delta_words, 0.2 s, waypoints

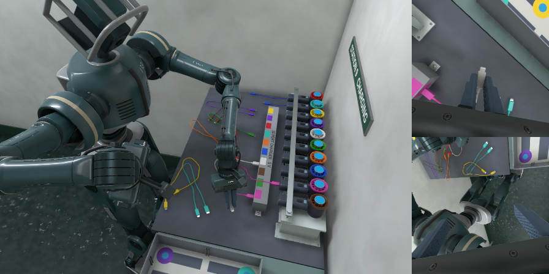R -158 542 439, -4 80 59, -21 57 -79, 110. L 78 903 600, 9 94 -34, -97 0 -26, 12. Base. Camera 1012, -1 69 72, 100 1 0

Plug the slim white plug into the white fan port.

R right 0 tipaway 0 L right 24 up 24 away 51 ccw 10 close 12 B500500500
